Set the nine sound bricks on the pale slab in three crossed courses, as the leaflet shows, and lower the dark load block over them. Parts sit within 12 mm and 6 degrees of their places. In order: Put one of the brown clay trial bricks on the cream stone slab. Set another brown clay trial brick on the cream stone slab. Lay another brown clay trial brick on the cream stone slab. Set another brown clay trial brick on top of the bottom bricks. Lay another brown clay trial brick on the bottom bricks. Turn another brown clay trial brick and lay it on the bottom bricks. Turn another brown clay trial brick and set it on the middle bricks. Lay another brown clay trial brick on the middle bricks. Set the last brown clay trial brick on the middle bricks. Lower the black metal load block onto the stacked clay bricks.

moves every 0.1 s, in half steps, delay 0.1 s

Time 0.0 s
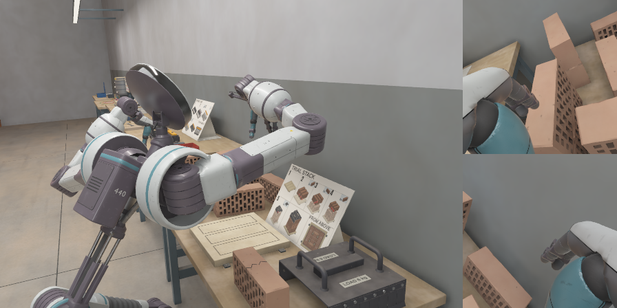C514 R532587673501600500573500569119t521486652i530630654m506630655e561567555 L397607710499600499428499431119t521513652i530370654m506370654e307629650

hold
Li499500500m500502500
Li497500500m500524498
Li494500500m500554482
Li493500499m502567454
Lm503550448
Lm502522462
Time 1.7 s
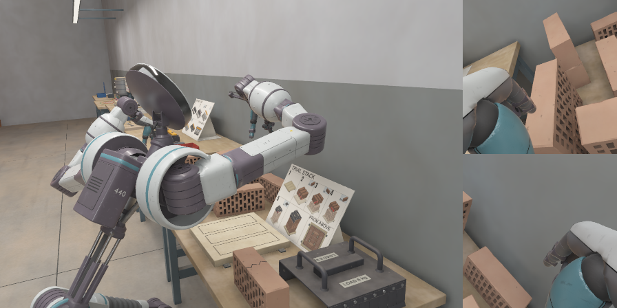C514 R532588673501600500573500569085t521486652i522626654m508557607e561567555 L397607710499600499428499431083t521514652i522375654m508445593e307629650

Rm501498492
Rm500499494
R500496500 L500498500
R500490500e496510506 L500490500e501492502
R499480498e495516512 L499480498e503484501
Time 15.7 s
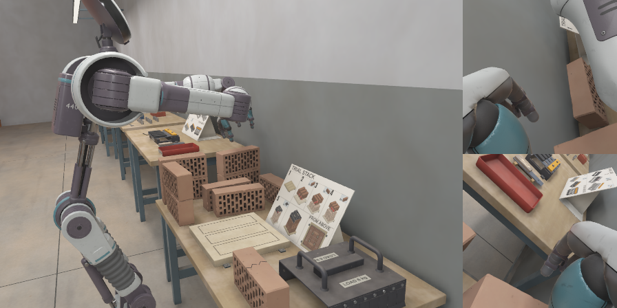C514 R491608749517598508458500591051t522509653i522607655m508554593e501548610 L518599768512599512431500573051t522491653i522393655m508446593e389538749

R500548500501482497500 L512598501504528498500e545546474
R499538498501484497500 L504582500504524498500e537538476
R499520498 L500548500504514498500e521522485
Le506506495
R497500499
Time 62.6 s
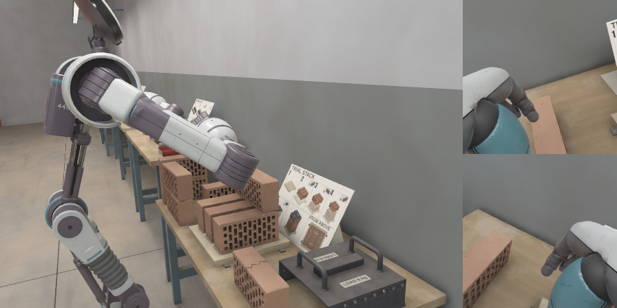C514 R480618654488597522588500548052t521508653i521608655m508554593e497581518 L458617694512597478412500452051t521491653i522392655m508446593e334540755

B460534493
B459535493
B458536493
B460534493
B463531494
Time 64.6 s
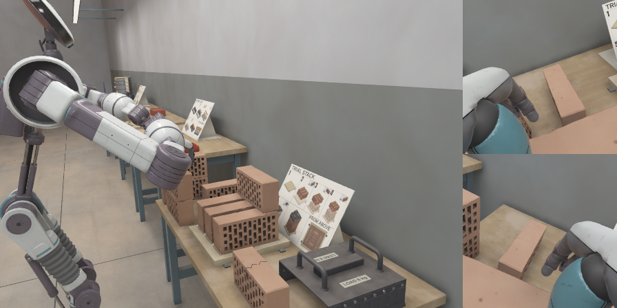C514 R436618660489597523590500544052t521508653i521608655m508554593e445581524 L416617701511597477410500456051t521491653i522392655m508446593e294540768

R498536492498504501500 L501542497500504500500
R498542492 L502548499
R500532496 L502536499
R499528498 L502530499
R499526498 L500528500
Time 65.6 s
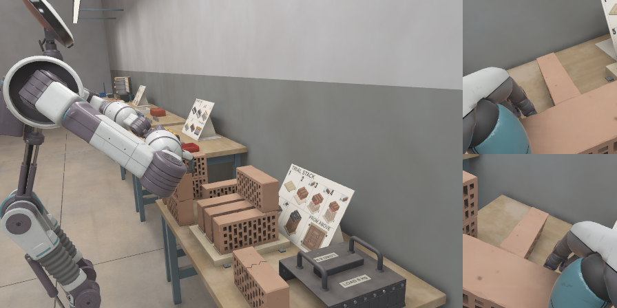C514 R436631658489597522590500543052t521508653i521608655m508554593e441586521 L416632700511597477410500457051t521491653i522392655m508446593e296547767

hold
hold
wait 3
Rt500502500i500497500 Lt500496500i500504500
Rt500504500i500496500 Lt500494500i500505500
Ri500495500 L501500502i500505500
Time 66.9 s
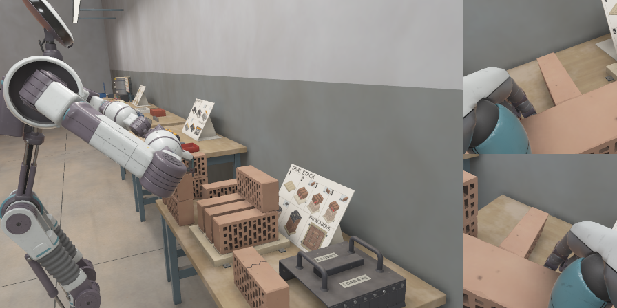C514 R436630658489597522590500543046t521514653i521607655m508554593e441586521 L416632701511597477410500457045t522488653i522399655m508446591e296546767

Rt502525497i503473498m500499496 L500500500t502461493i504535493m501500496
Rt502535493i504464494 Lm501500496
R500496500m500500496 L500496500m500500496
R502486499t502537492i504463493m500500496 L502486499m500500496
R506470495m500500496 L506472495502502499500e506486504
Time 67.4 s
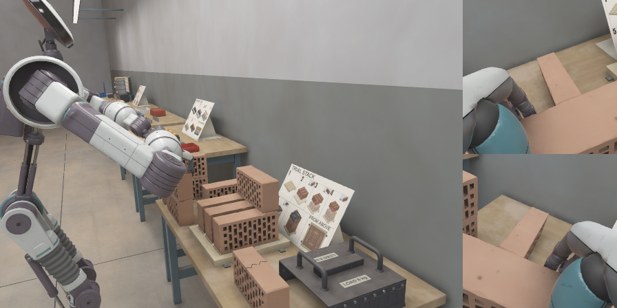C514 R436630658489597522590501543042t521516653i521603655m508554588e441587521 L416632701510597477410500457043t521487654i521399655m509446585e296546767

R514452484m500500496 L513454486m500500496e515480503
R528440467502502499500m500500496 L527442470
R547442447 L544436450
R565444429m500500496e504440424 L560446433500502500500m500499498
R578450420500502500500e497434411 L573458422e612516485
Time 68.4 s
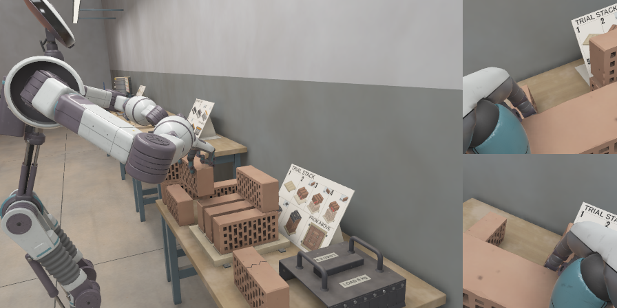C514 R463616630489597522591501541043t521516653i521603655m508556579e439565492 L445617672510597477409499459044t521487654i521399655m509445579e335550761

R581474413501502497500e471444434 L578478420499502498500e608508447
R581476413e470448441 L578482420500502500500e603508443
R581474413502504499500e471450448 L578480420e599504438
R580474411e471452452 L575480419501502497500e594500434
R579476412e474458457 L573480420e589500432
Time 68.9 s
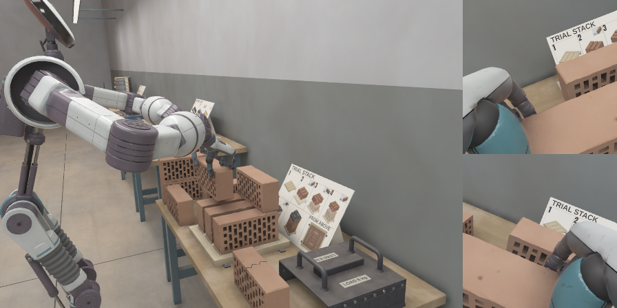C514 R484613608489597522592501539043t521516653i521603655m508556579e431552476 L467614651509597477408499460044t521486654i521399655m509445579e363553746

R576476416501502497500e475464465 L573482424499502498500e582500431
R571478423e479470472 L568484431e572500434
R559484436e485478480 L554492443501502497500e554502443
R543494453501502497500e489486488 L538500460e537504458
R524494472e495492494 L520500478e519504477
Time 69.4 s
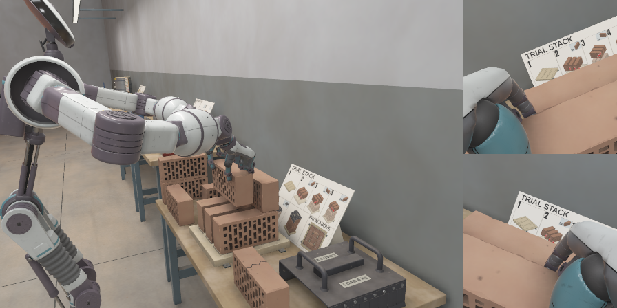C514 R502613589489597523592501539043t521516653i521603655m508556579e426545468 L485614632509597478408500462044t522486654i521399655m509445579e384554729

R507490487e498496496 L504496495e505502493
Re499496498 L496490505499500498500e499498503
R497484499t504536492m500500499 Le496496505
hold
hold
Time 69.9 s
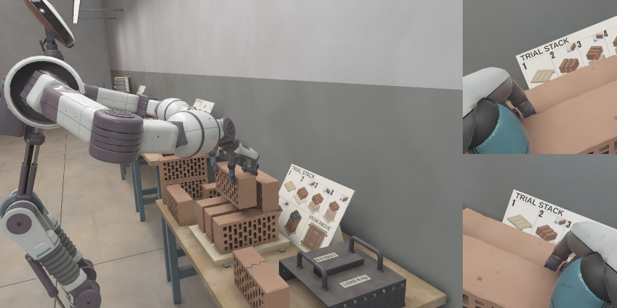C514 R504614587490597523592501539043t520516653i521603655m508556579e425544467 L487615630509597477408500462044t522486654i521399655m509445579e387555725

R497506499499502498500 L495510507e494506505
R495524503 L494528510497502499500e489516505
R493528504499502498500 L492532511e488518506
R496516502 L494520510e491512505
R497508499 L495514507e495508503
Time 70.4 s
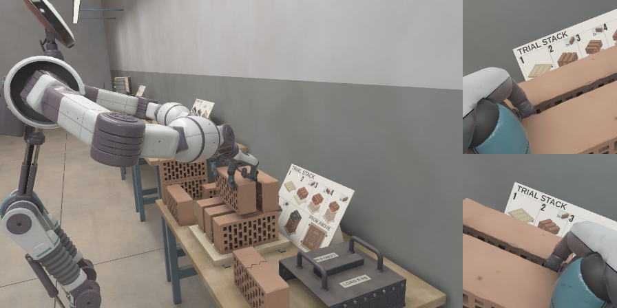C514 R504620588490597522593501538043t521516653i521603655m508556578e425546468 L487622631509597476407499463044t522486654i521399655m509445579e385559725

R496508497 L493514504e496510500
R496502497 L493504504e496506502
R498492496 Le497498504
L496496505
hold
R499502498t503528496i503472497 L495504503t501471496i503527496m500499499
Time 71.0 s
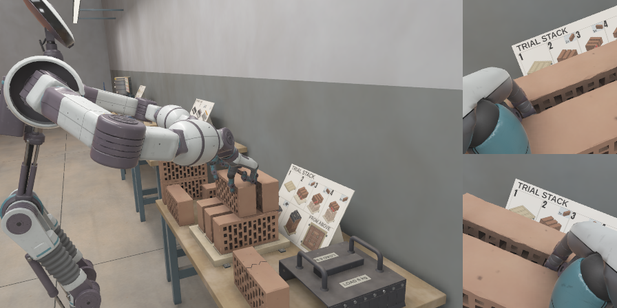C514 R504623588490597522593501538043t521516653i521603655m508556578e426548469 L487625631510597476407500463044t522486654i521399655m509445579e385560725

Rt501509500i501490500 Lt500490500i501509500m500499500
Rt499500500i500501500 Lt500501500i500499500m500501500
Rt500499500 L497504504m500501501
Ri500501500 Lt500501500
Rt500499500 Lt500501500i500501500
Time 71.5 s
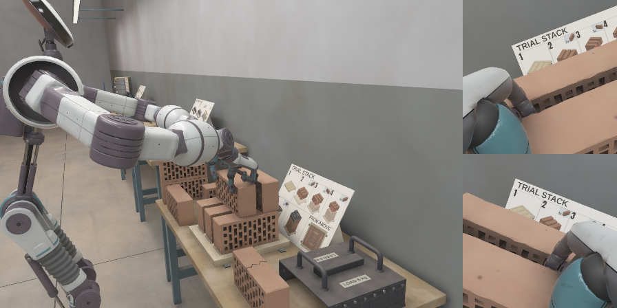C514 R504623588491597522593500538046t521514653i521606655m508556578e426548469 L487625631510597476407500463046t522488654i521396655m509445579e384561725

Rt500497500i500502500 Lt500503500i500498500
Rt500493500i500505500m500499504 Lt500506500i500496500m500500504
Ri500506500m500498508 Lt499504500i500495500m500500507
Rt500497500i500503500m500498509 Lt499501500i500497500m500500510
R500492500i500500499m500499509 L501494502i500501500m500500509
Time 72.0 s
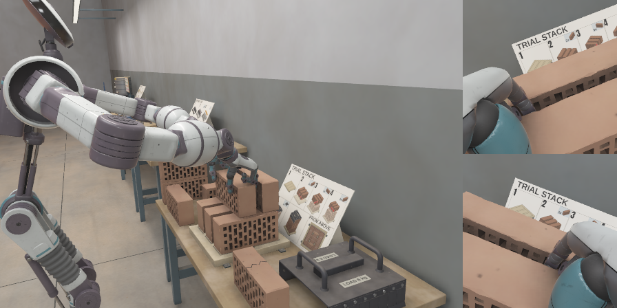C514 R503624588491597522593500537054t521508653i521611655m508554584e426548469 L486626631510597476407500463053t522493654i521392655m509446584e384561725

R499474503i500499500m500501507 L500478504500502500500i500502500m500499509
R496454505499498498500 L498456510e499468516
R484438513500492496500 L492436533503508501500m500500502
R471434522501488493500i500499500m500500501 L485430559505516502500m500500499
R458448533503482492500i500498500 L480448584505522502500e451448566
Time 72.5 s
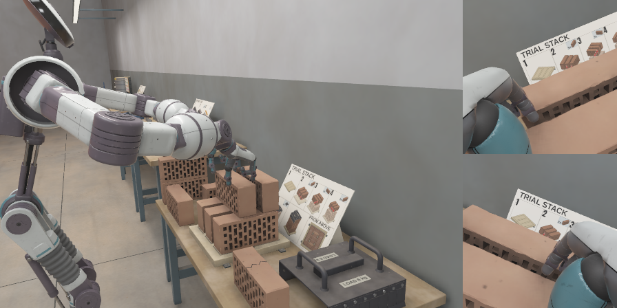C514 R501614589492597522591498541054t521508653i521610655m508555592e425545468 L485616636508597477406500467052t521492654i521393655m509445594e383556729

R449470540503478489500i500497500 L480470600505526502500m500500499e439454570
R439490543503476487500 L482488610508526503500e435460567
R435498545503474487500 L484496609508528503500e436466560
R431500549503474487500 L488496607507530501500e437466553
R426500554501474488500 L490498608507530501500e441466546
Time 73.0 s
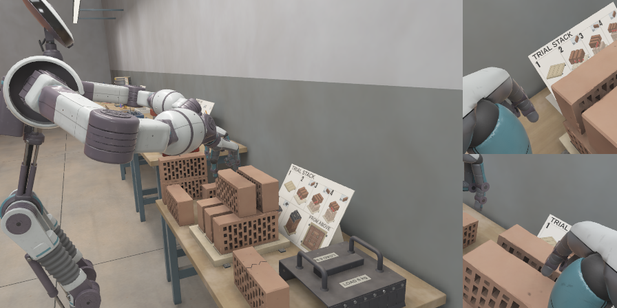C514 R486609600498597523580488558052t521508653i521607655m508554593e424544466 L480611663502598483400500490052t521492654i521393655m509445593e368544745

R419500562500472487500 L492498607507530501500e448468538
R416500568498472487500 L495500604509530500500e454472533
R416502572498474487500 L497500598509530500500
R417502574498474487500e529530539 L498500589508530498500
R420500577496474488500 L497498578508528498500
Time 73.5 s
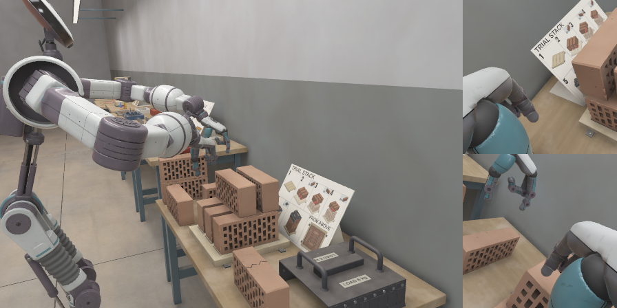C514 R465609617505597522562479576052t521508653i521607655m508554593e427550471 L478611690498600490402500518052t521492654i521393655m509445593e355537755

R422498580497474490500 L496498572508528498500
R426502583495476491500 L495500565506528499500
R428502584495476491500 L495500561505526497500
R432500587495476491500e545542587 L494500555507526496500e486500507
R434502590495478491500e547538595 L492502549507524496500
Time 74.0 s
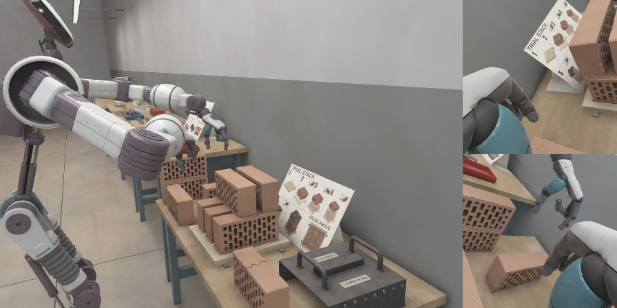C514 R445609638510598520541478589052t521508653i521607655m508554593e436561487 L476611707499600497409501542052t521492654i521393655m509445593e349537758

R437502593494478492500 L489502544507524496500
R441502595494478492500 L483504542507524496500
R444502596494478492500 L482504539507526496500
R449504598494478492500e534522619 L479504538505524497500
R453504601494478492500e531512621 L475504535505524497500
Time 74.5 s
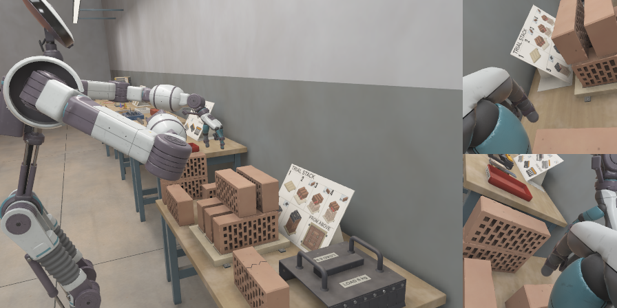C514 R430610663514598517520481596052t521508653i521607655m508554593e447571515 L473612719503600503422500562052t521492654i521393655m509445593e345538760

R455504602495478494500e525506624 L472506533505524497500
R458504602493478495500 L468504530504524495500
R463504602493478495500 L464506530504524495500
R464502606493478495500 L460504532504524495500
R469502606493478495500e507482622 L457504534504526495500e465500511
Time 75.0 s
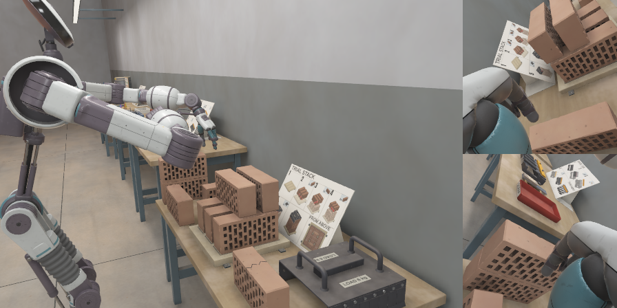C514 R419612690516598513499487599052t521508653i521607655m508554593e454573548 L464613727508599506437500578052t521492654i521393655m509445593e338541762

R472504607493476495500e503474620 L450506535504526495500
R476504607493476495500e498472618 L446506535504526494500
R479506608492476497500e490472615 L442508536504526494500
R482506606492478497500 L440510540504526494500
R486514590494480496500 L447514536502522495500
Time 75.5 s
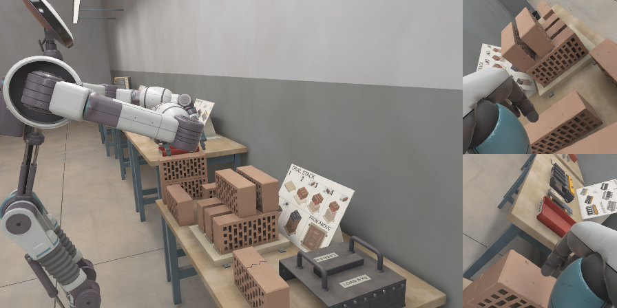C514 R412613718518598508477496597052t521508653i521607655m508554593e453567581 L451614737516598507458500591052t521492654i521393655m509445593e326542765

R490522568495484498500 L455524530501518497500
R497516538 L477516516502510499500
hold
L503498496
L501498497
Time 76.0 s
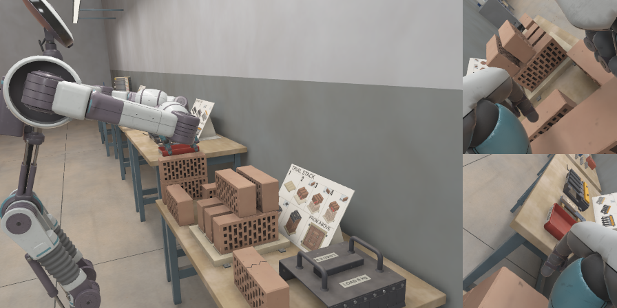C514 R410616730519598506469500595052t521508653i521607655m508554593e449564597 L443618742519598506468500595052t521492654i521393655m509445593e319544766

R500500500500498500500
hold
R499500503500500500500
R500500500 L498500501
hold
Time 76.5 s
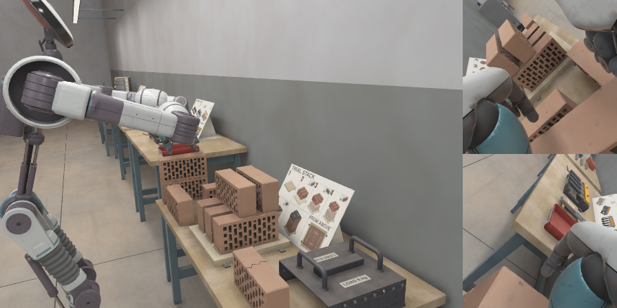C514 R410616730519598506468500595052t521508653i521607655m508554593e449564596 L443618742519598506468500595052t521492654i521393655m509445593e319543766

hold
hold
hold
Re508480503
Re516452505
Re520432508
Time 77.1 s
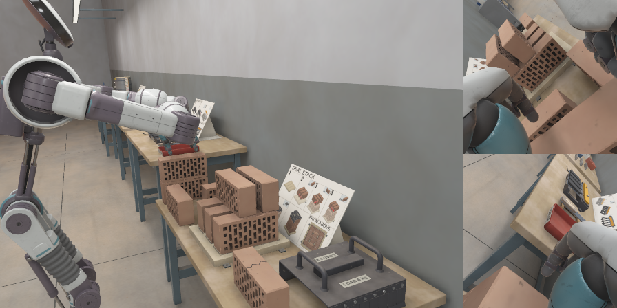C514 R410617730519598506468500595052t521508653i521607655m508554593e450563596 L443618742519598506468500595052t521492654i521393655m509445593e319543766

Re519426511
Re515426512 L500502500
Re512426514
Re508426516
R498498501e505426518
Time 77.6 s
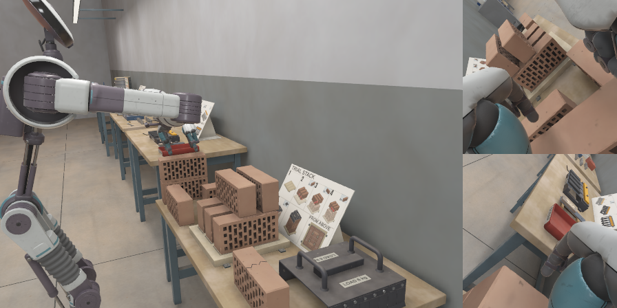C514 R410617730519598506468500595052t521508653i521607655m508554593e454544599 L443618742519598506468500595052t521492654i521393655m509445593e319544766

Re501426520
Re497424520
Re493428522
Re490434521
hold
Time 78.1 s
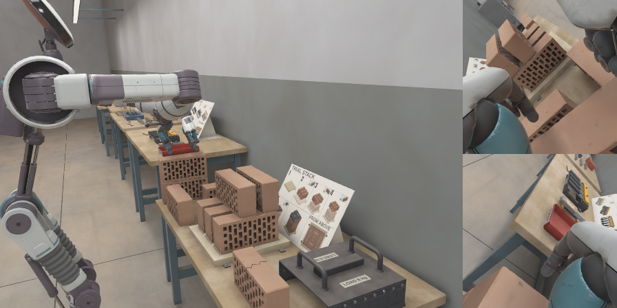C514 R410616730519598506468500595052t521508653i521607655m508554593e454525605 L443618742519598506468500595052t521492654i521393655m509445593e319543766

hold
hold
hold
hold
R500522500e499508503 L499520498500502500500
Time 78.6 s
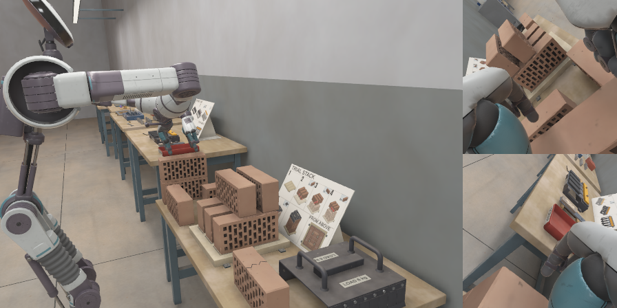C514 R410616730519598506468500595052t521508653i521607655m508554593e453520606 L443618742519598506468500595052t521492654i521393655m509445593e319543766

R501542497502500499500e499524503 L501540497
R501548497 L501548497
R504534500 L502536499
R502528499 L500530500
R499528498 L498528501
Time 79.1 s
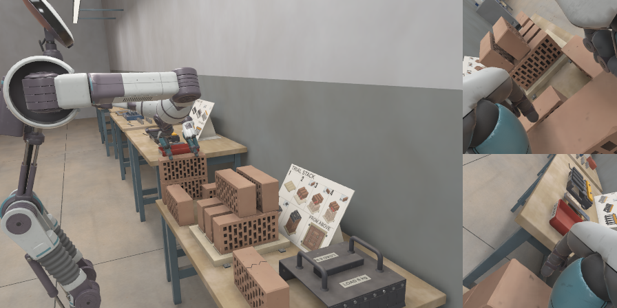C514 R411625730519598507468500595052t521508653i521607655m508554593e453525607 L443626741519598506469500595052t521492654i521393655m509445593e320547765

R498528501 L497528499e505506497
R500526500 L500524500e506504499
R500518500 L503514501
L500508500
hold
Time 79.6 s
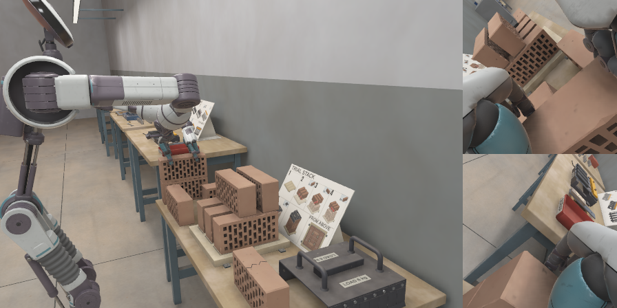C514 R410632729519598507468500595052t521508653i521607655m508554593e452531607 L443633741519598506469500595052t521492654i521393655m509445593e321549765

hold
hold
R500500500
L502498499
L504498498
